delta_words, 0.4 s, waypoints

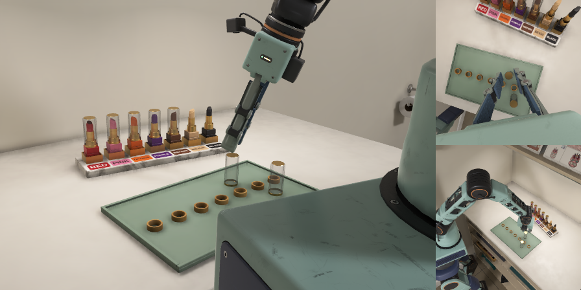R 40 229 695, -33 94 11, 31 0 95, 32. Camera 328, 1 34 94, 100 -4 0

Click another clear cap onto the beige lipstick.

R right 1 down 33 near 2 tipaway 0
